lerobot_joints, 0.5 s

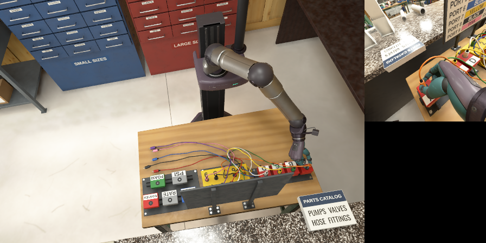R joints -24 65 24 85 66 -45 16, 617 359 133, 46 55 -70, 64 -75 -16, 2, tips 16 35 124, 16 60 126, 7 45 65, -10 42 58, -22 41 53. Torso joints 855. Base. Camera 1012 -174 1408, -51 -4 -86, 12 99 -12
{"j1.pos": -24.2, "j2.pos": 65.4, "j3.pos": 23.8, "j4.pos": 85.3, "j5.pos": 65.9, "j6.pos": -45.2, "j7.pos": 15.8, "grip.pos": 2, "thumb_x.pos": 15.8, "thumb_y.pos": 35.2, "thumb_z.pos": 123.9, "index_x.pos": 15.9, "index_y.pos": 59.8, "index_z.pos": 125.6, "middle_x.pos": 6.9, "middle_y.pos": 44.6, "middle_z.pos": 65.0, "ring_x.pos": -10.0, "ring_y.pos": 42.4, "ring_z.pos": 58.1, "little_x.pos": -21.8, "little_y.pos": 40.7, "little_z.pos": 52.8, "t1.pos": 855.2, "forward.pos": 0.0, "left.pos": 0.0, "turn_left.pos": 0.0}

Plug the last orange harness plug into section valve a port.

{"j1.pos": -24.6, "j2.pos": 67.3, "j3.pos": 23.3, "j4.pos": 84.5, "j5.pos": 64.2, "j6.pos": -45.5, "j7.pos": 17.5, "grip.pos": 0, "thumb_x.pos": 16.4, "thumb_y.pos": 41.0, "thumb_z.pos": 122.3, "index_x.pos": 16.8, "index_y.pos": 54.0, "index_z.pos": 123.9, "middle_x.pos": 6.8, "middle_y.pos": 44.7, "middle_z.pos": 65.2, "ring_x.pos": -10.0, "ring_y.pos": 42.5, "ring_z.pos": 58.1, "little_x.pos": -21.5, "little_y.pos": 40.7, "little_z.pos": 52.8, "t1.pos": 855.3, "forward.pos": -0.1, "left.pos": -0.1, "turn_left.pos": 0.0}
